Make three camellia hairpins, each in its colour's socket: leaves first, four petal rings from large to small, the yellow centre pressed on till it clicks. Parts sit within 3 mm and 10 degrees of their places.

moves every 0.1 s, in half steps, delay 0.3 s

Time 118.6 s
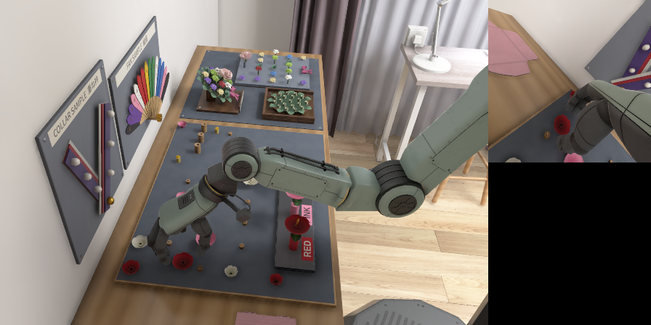C539 R475692398499600500402499479056t519519649i531594650m508593650r487548579e588655415

hold
R500502500
hold
hold
Rt500502500i500497500m500498500
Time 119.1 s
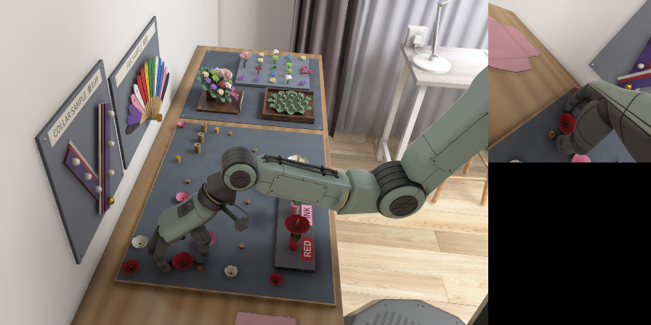C539 R475697398499600500402499479056t519519649i531594650m508593650r487548579e588656414

Rt500505500i500494500m500495500
Rt500509500i500491500m500492500
Rt500511500i500490500m500490500
Rt500510500m500495500
Rt500502499i500498499m500500499
R500502500t501505499i499497499m500499499r500500498
Rt501507498i499496499m500498499r500500496
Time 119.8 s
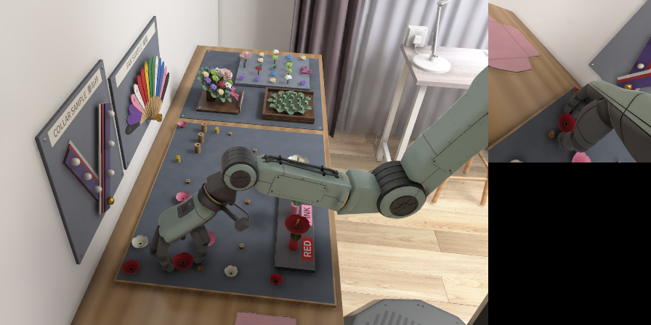C539 R475697398499600500402499479042t519524649i531585651m508585650r487548579e588656414

Rt501509498i499495499m500496499
Ri500495499r500500496
Rt501508499r500500497
Rr500500497
Rr500501497
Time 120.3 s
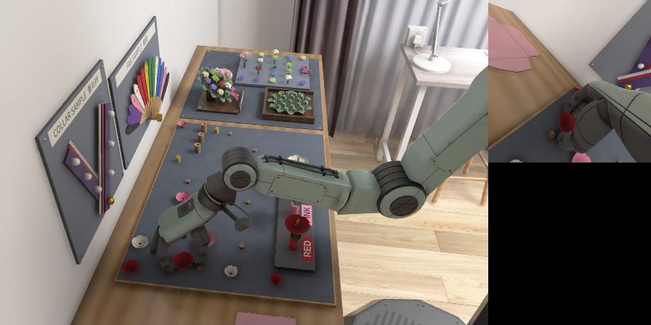C539 R475697398499600500402499479041t519525648i531585650m508585650r487548575e588656414

R503498500
R511482501r500501497
R525464506500502500500
R551452511500504500500
R577448514500504500500r500502499
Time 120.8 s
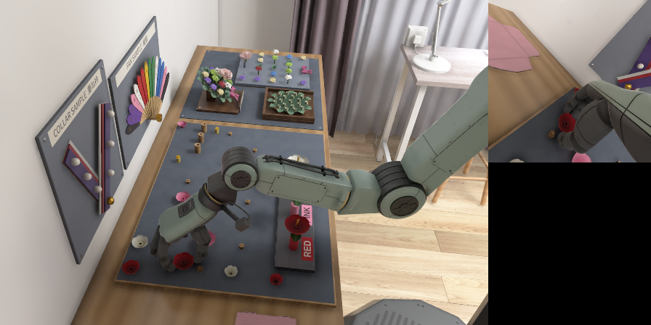C539 R475697398499600500402499479041t519525649i531584650m508585649r487549571e589656414

R589450517499504498500
R593452519500504497500
R593454519500504497500
R593454519500504497500
R595454518500506497500
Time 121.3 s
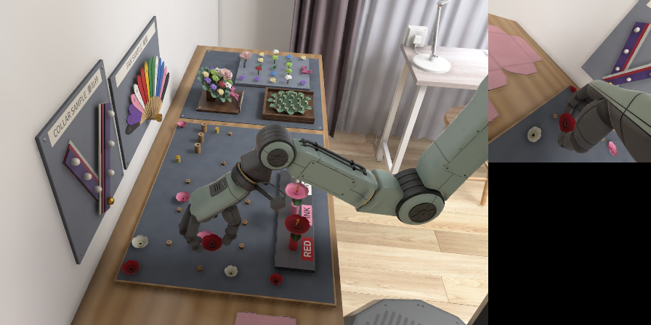C539 R493683402498600499402498482041t519525649i531584650m508585649r487551568e600661415

R595454518500506497500
R590456519500504497500
R586458517500504497500
R572466515
R557474512500502497500
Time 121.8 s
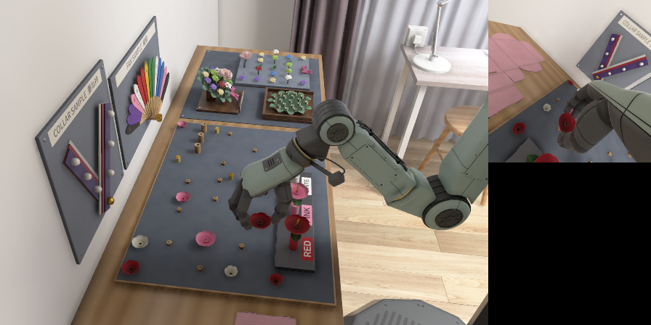C539 R519670407498600500401498487041t519525649i531584650m508585649r487551568e616666417

R538482506
R521488504500502497500
hold
R501500502
hold
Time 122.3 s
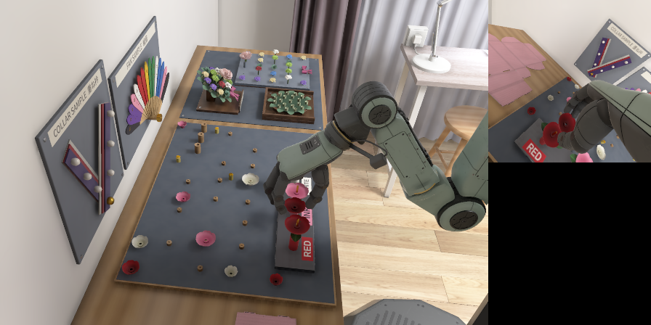C539 R535663410498600500401498490041t519525649i531584650m508585649r487551568e625668417

hold
hold
R509510495
R514520492
R512528493
R505530496
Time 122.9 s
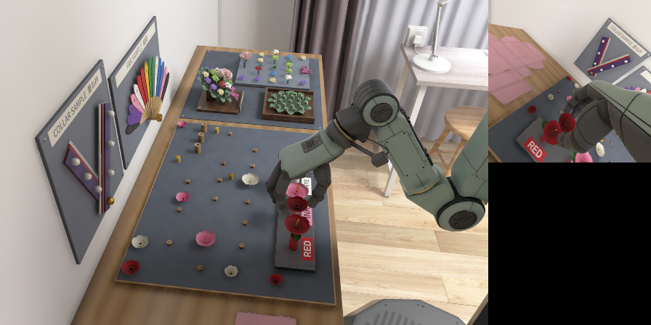C539 R536662410499600500400499490041t519525649i531584650m508585649r487551568e625668417

R498524501
R497516502
R497512502
R497512502
R500516500
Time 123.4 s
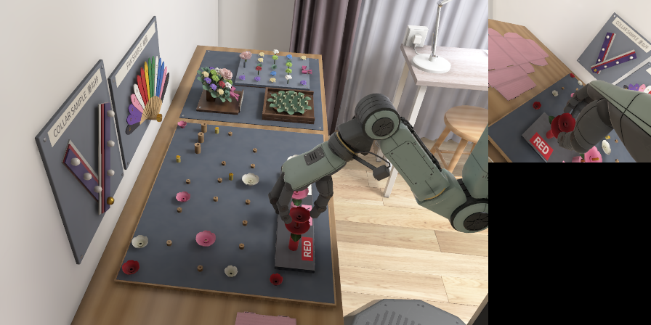C539 R538669409499600500400499490041t519525649i531584650m508585649r487551568e633668417

R502520499
R502514499
hold
hold
Rt501505499i499496499m500498500
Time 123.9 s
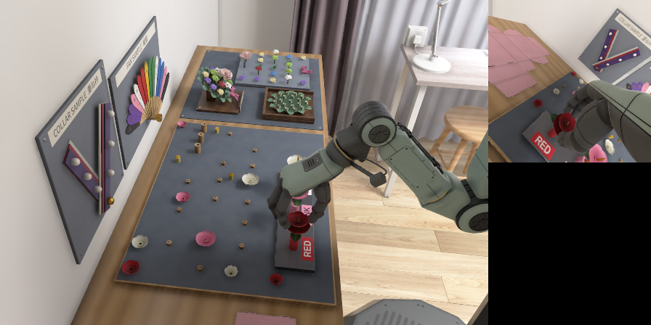C539 R538674409499600500400499490040t519525649i531584650m508585649r487551568e636668417

Rt500502500i500499500m500499500
Rt500499500i500501500m500501500
hold
Rt500499500i500501500m500501500
Rt500499500i500501500m500501500
Rt500497500i500503500m500504500
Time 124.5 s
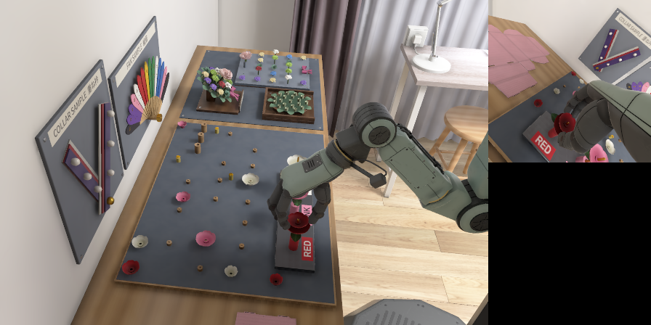C539 R538674409499600500400499490041t519524649i531585650m508585650r487551568e637668417

Rt500494500i500508500m500507500r500499503
Rr500499506
Rt500497500m500504500r500499506
Rr500499506
Rr500498505
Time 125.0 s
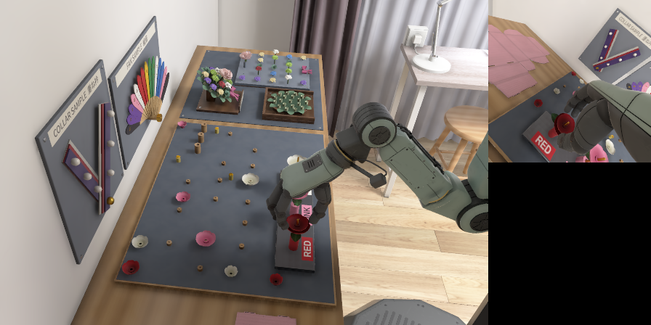C539 R538674409499600500400499490049t519521649i531589650m508590650r487551569e637668417

R500498500i499500500r500499504
R493480501
R481462502500502500500r500500501
R448470508500504500500
R413488512500506500500
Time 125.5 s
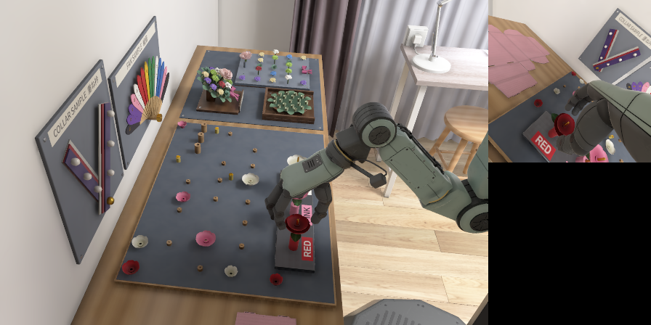C539 R538674409499600500400499490057t519518649i531594650m508594650r487549578e637668417

R399506513500508500500
R396516512501508502500
R397524514500508503500
R400530514500506503500
R406540512501506504500
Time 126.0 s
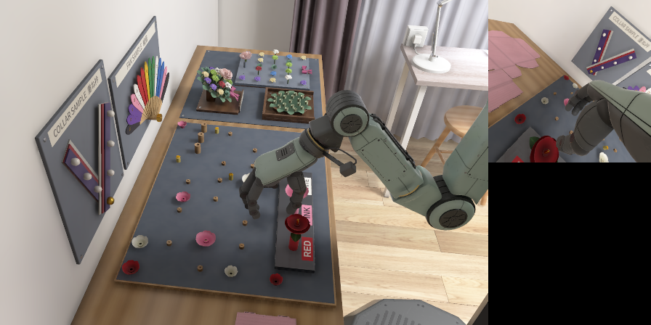C539 R521669411500600500400500495057t519518649i530594650m508594650r487549579e617666417

R415550511501508504500
R438554508
R461550505500504503500
R480540503500504503500
R493528501
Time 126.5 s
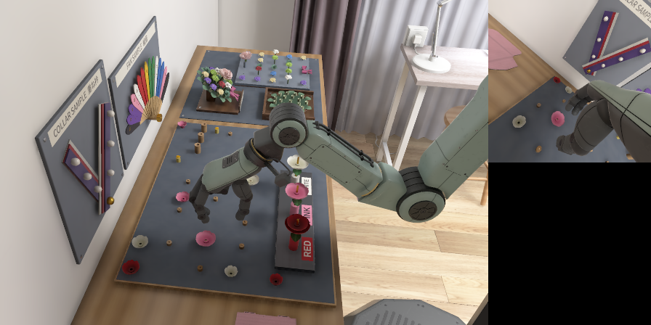C539 R494679415499600500400499501057t519518649i530594650m508594650r487549579e601662418

R500514500
hold
R500500500501502502500
hold
hold
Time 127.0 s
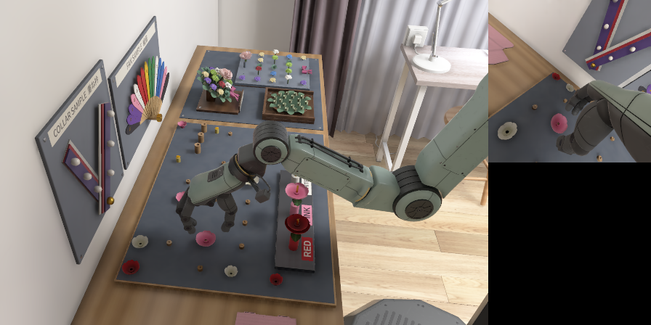C539 R488688415499600500400499503057t519518649i530594650m508594650r487549579e600661418

hold
R495510494
R490518487
R491526489
R496530495
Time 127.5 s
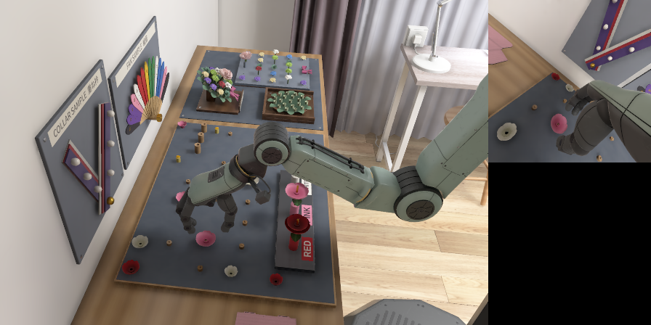C539 R488688415498600500400498504057t519518649i530594650m508594650r487549579e600661418

R502526499
R500516500
hold
hold
hold
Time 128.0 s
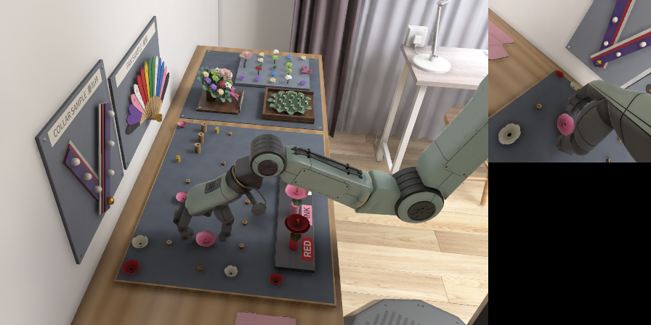C539 R487694413498600500400498504057t519518649i530594650m508594650r487549579e601661417

Rt501502500i500498500m500499500
Rt501506500i500494500m500495500
Rt500509500i500491500m500492500
Rt500511500i500490500m500490500
Rt500510500i500494500m500490500
Rt500500499i500498500m500501500
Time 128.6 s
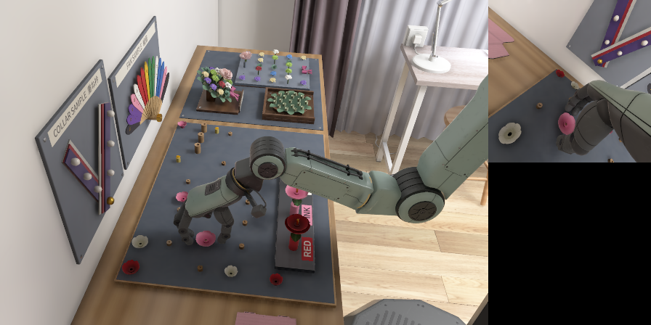C539 R486695413498600500400498504053t519520649i530591650m508592650r487549579e601662417

Rt501504499i500497499m500500499r500500499
Rt501507498m500499498r500500496
hold
Rt501508499i499495499m500497500r500500496
Rm500496500r500500497
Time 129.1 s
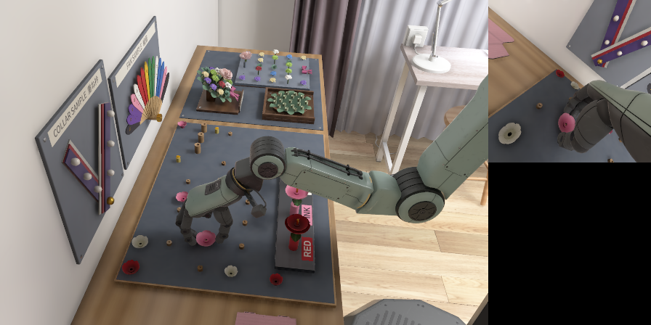C539 R486695413498600500400498504042t519524649i531585651m508587650r487549579e601662417

Rr500500497
Rr500501497
R503498500
R510482503r500501497
R520466510
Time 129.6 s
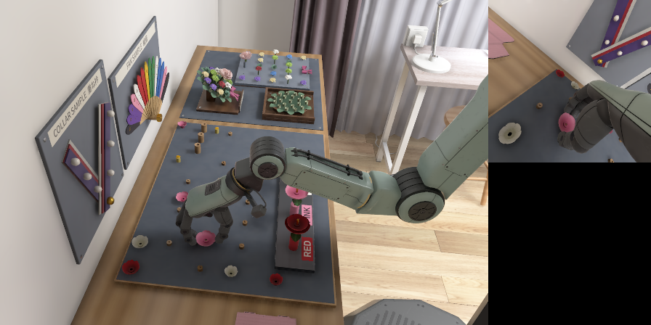C539 R486695413498600500400498504041t520525649i531584650m508586650r487549573e601662417

R544454521
R567450531500502500500r499501499
R579452537500504500500
R581454539
R581456539499502498500
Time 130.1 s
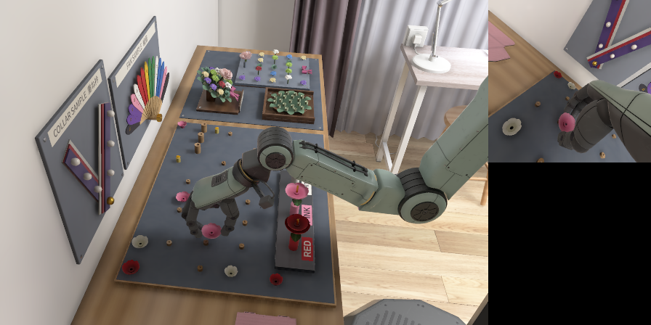C539 R492689416497600500400497504041t520526649i531585650m508586650r487550569e604663418

R582456538500504497500
R583456539
R583458539500502497500
R579460537
R573462535500502497500
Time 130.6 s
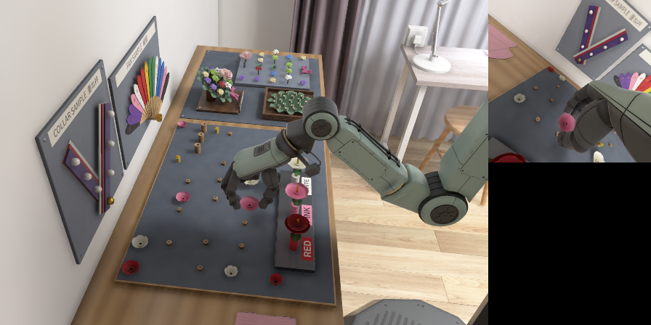C539 R514676426496600500400496507041t520526649i531585650m508586650r486551569e618666420

R560468529
R548476523500502497500
R532482516
R517490509
hold
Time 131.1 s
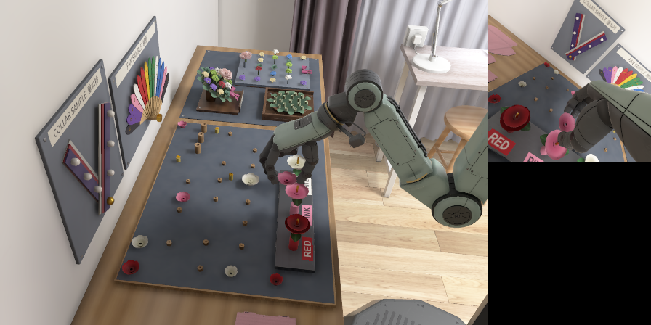C539 R534665436497600500400497509041t520526649i531585650m508586650r486551569e627668420

R501498502
hold
R500500500
hold
hold
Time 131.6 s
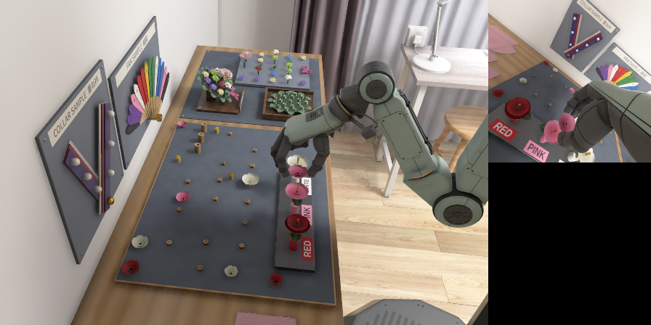C539 R539662438498600500400498510040t520526649i531585650m508586650r486551569e628668421

hold
R505508496
R510520490
R508528491
R503530498
R498526501
R495516504
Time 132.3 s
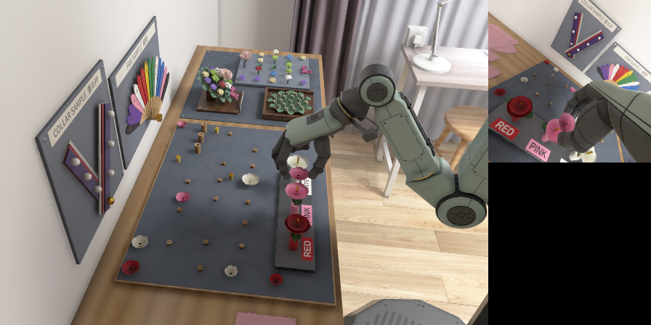C539 R540664437498600500400498509040t520526649i531585650m508586650r486551569e630668420

R497510502
R498512501
R500518500
R502520499
R502514499
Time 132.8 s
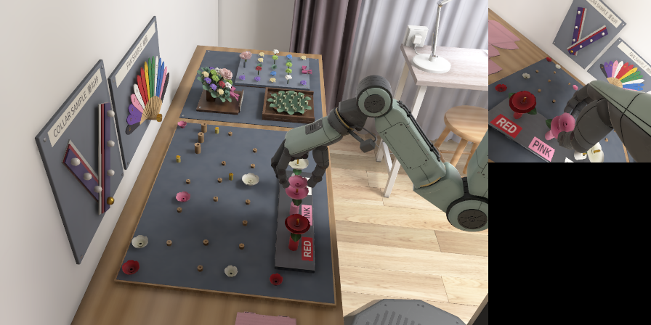C539 R540670437498600500400498509040t520526649i531585650m508586650r486551569e635668418

hold
hold
hold
Rt500503499i500498499m500498499
Rt500501500i500499500m500499500
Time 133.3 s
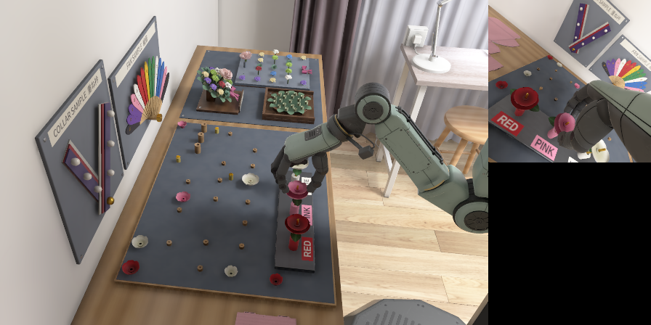C539 R540674437498600500400498509040t520526649i531585650m508586650r486551569e638668417

Rt500499500i500501500m500501500
hold
Ri500502500m500502500
Rt500499500m500502500
Rt500495500i500505500m500505500r500500501
Rt500494500i500507500m500506500r500498505
Rt500496500r501498507
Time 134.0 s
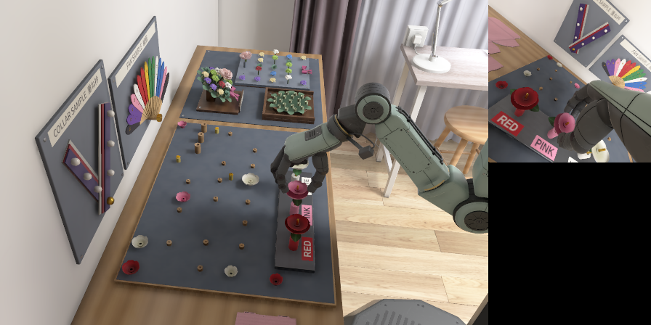C539 R540674437498600500400498509044t519524649i531586650m508587650r486551569e638668417

Rr501498508
hold
Rr500500503
R500490503r500500502
R496470505500498500500
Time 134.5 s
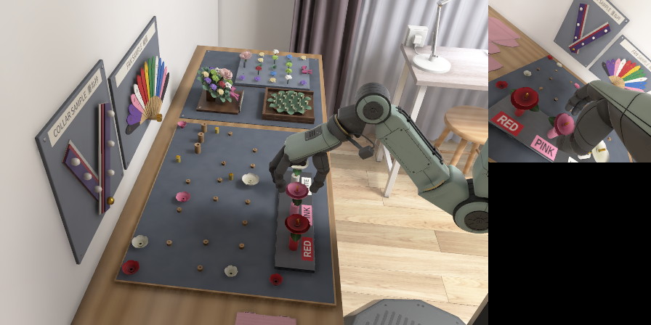C539 R540674437498600500400498509056t519519649i531593650m509594650r487549576e638668417

R483466521500492500500
R461478548500486500500
R446496567500484500500
R442512575499482498500
R442524575500482500500
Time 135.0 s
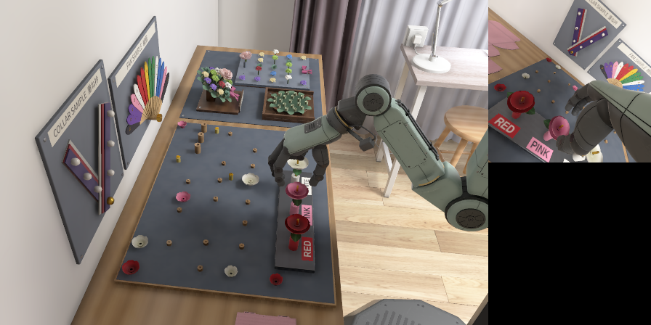C539 R539669439497600500400497507056t519518649i531594650m509594650r487548580e632668419

R444530571501482502500
R449538565501482502500
R454548558501484502500
R464552545501486502500
R478550530501488502500
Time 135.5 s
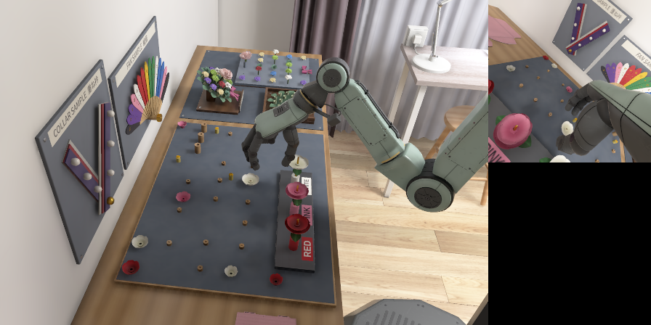C539 R525672456498600499400498491056t519518649i531594650m509594650r487548580e615665431

R488542514501492502500
R495530504501496502500
R500516500501498502500
hold
R500502500
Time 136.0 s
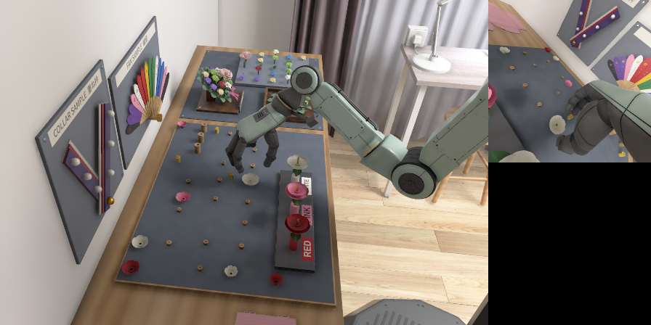C539 R515686469498600499403498476056t519518649i531594650m509594650r487548580e609662437

hold
hold
hold
R497508492
R493518485
R495526486
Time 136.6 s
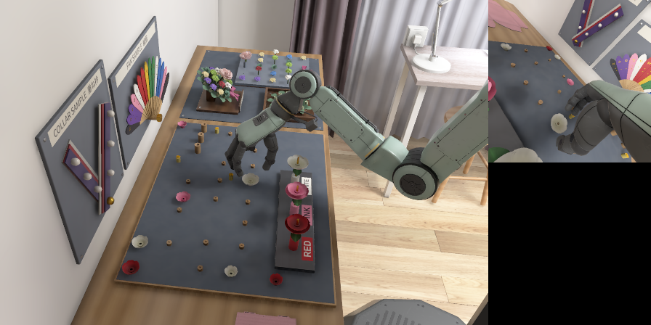C539 R514688470498600499403498476056t519518649i531594650m509594650r487548580e610663437

R497528492
R500524497
R502516499
R500508500
R500502500
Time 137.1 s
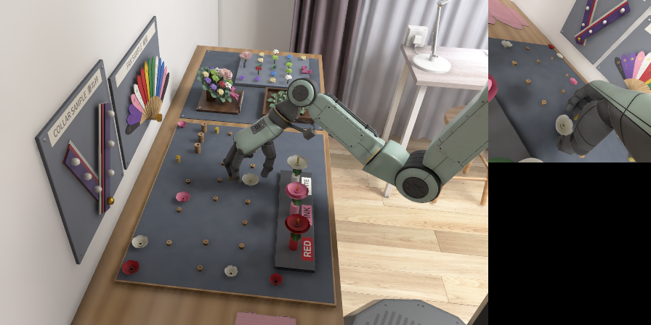C539 R513693467498600500403498476056t519518649i531594650m509594650r487548580e611663435

hold
hold
Rt500504500i500496500m500496500
Rt500507500i500493500m500492500
Rt500510500i500490500m500490500
Rt500511500
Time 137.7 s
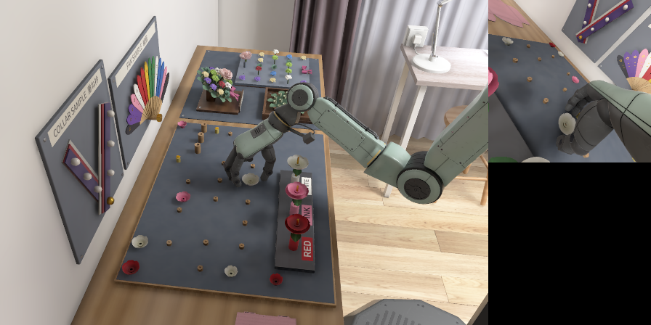C539 R513695467498600499403498476056t519518649i531594650m509594650r487548580e612664434

Rt500499500i500498500m500498500
Rt500502499i499498499m500498499r500500499
Rt501506498i499496499m499496498r500500497
Ri500497499r500500496
Rt501508499i500496499r500500496
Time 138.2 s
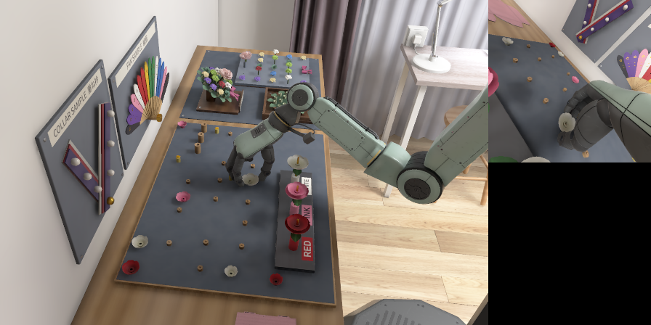C539 R513695467498600499403498476042t519525649i531586651m509586651r487548580e612664434

Rr500500497
Rr500500497
Rr500500497
Rr500501497
R500488500500502500500
